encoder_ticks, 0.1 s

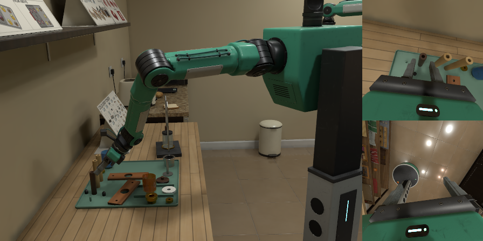R joints 16 115 -4 125 118 -87 30, 374 -444 1349, 0 0 -100, 0 -100 0, 110. L joints 58 94 -109 95 17 -42 121, 366 794 963, 32 63 -71, 89 -45 0, 38. Torso joints 839. Camera -974 1066 1555, 86 -42 -29, -44 -90 -3
2233,3362,2004,3468,3388,1059,2384,110,2712,3115,813,3125,2241,1566,3425,38,839

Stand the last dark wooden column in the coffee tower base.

2232,3362,2006,3468,3389,1059,2384,110,2709,3105,812,3108,2243,1574,3427,38,839
